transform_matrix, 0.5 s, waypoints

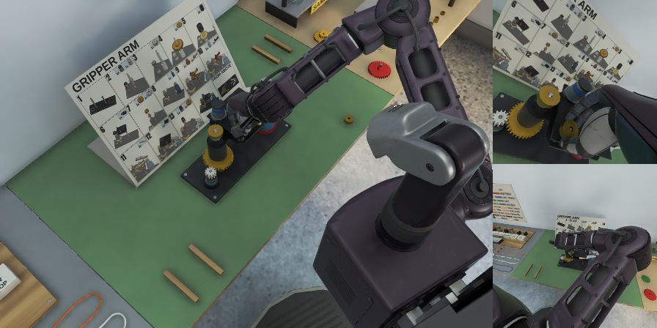R 475 17 176, 0 0 -100, 100 6 0, 18, tips 12 23 105, 20 54 106, 5 54 105, -8 34 49, -18 33 44. Base. Camera -76 314 1022, 46 -26 -85, -49 -87 0
matrix: -0.056 0.998 -0.005 0.475 0.998 0.056 0.005 0.017 0.005 -0.004 -1.000 0.176; gripper: 0.018; thumb: 0.012 0.023 0.105; index: 0.020 0.054 0.106; middle: 0.005 0.054 0.105; ring: -0.008 0.034 0.049; little: -0.018 0.033 0.044
base: 0.000 0.000 0.000

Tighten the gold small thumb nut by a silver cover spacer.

matrix: 0.638 0.770 -0.009 0.475 0.770 -0.638 -0.001 0.019 -0.006 -0.006 -1.000 0.177; gripper: 0.004; thumb: 0.014 0.038 0.101; index: 0.018 0.046 0.104; middle: 0.005 0.047 0.102; ring: -0.008 0.035 0.048; little: -0.018 0.034 0.043
